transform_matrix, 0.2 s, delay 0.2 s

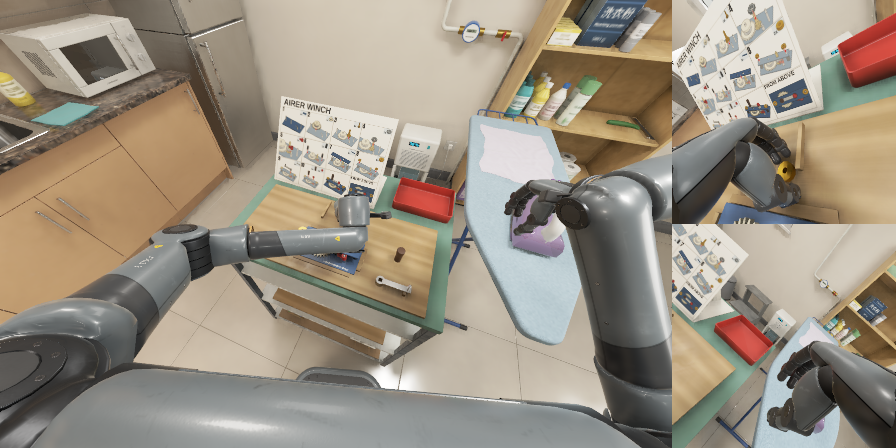R 460 -366 233, 1 1 -100, 99 -17 0, 38, tips 17 19 124, 26 74 125, 6 74 125, -13 40 67. L 578 -1 29, 1 0 -100, -97 -24 -1, 38, tips 17 -19 124, 26 -74 125, 6 -74 124, -13 -41 67. Camera 124 6 615, 61 5 -79, 8 -100 0
right matrix: 0.170 0.985 0.005 0.460 0.985 -0.170 0.010 -0.366 0.010 0.003 -1.000 0.233; gripper: 0.038; thumb: 0.017 0.019 0.124; index: 0.026 0.074 0.125; middle: 0.006 0.074 0.125; ring: -0.013 0.040 0.067
left matrix: 0.242 -0.970 0.009 0.578 -0.970 -0.242 -0.001 -0.001 0.003 -0.009 -1.000 0.029; gripper: 0.038; thumb: 0.017 -0.019 0.124; index: 0.026 -0.074 0.125; middle: 0.006 -0.074 0.124; ring: -0.013 -0.041 0.067

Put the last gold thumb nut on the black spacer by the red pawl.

right matrix: 0.171 0.985 0.004 0.461 0.985 -0.171 0.010 -0.367 0.010 0.003 -1.000 0.233; ring: -0.013 0.041 0.067
left matrix: 0.242 -0.970 0.009 0.578 -0.970 -0.242 0.000 -0.001 0.002 -0.009 -1.000 0.027; gripper: 0.027; thumb: 0.017 -0.025 0.124; index: 0.025 -0.068 0.125; middle: 0.006 -0.069 0.124
